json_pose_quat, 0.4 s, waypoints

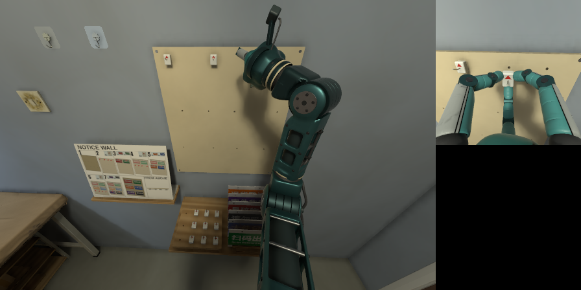R 173 571 704, 4 100 4, 87 -1 -49, 21, tips 0 -19 151, 16 9 151, -17 10 150. Base. Head 86 33. Camera 37 89 734, 6 84 -54, 100 -7 0
{"arm": {"position": [0.173, 0.571, 0.704], "rotation": [0.616, -0.606, -0.337, -0.374], "gripper": 0.021, "thumb": [0.000, -0.019, 0.151], "index": [0.016, 0.009, 0.151], "middle": [-0.017, 0.010, 0.150]}, "base": [0.000, 0.000, 0.000], "head": [1.501, 0.576]}

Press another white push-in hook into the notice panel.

{"arm": {"position": [0.174, 0.585, 0.707], "rotation": [0.608, -0.607, -0.336, -0.385], "gripper": 0.017, "thumb": [0.000, 0.010, 0.133], "index": [-0.018, -0.013, 0.122], "middle": [0.015, -0.010, 0.125]}}
